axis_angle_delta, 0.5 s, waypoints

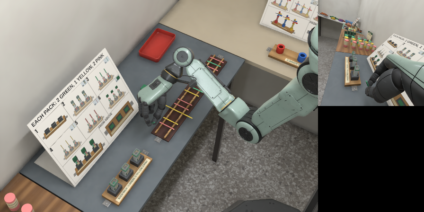R 573 36 113, -11 33 -94, 64 74 19, 0, tips 19 46 148, 22 67 150, 8 52 83, -14 49 73. Base. Camera 132 928 1449, 26 -57 -78, -90 -43 1

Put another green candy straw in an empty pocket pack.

position: 2.0 8.4 1.8; rotation: 0.43 0.83 -0.35 20.6; gripper: 0.0; thumb: 0.0 0.2 0.0; index: 0.0 -0.2 -0.1; middle: 0.0 0.0 0.0; ring: 0.0 0.0 0.0
base: 0.0 0.0 0.0
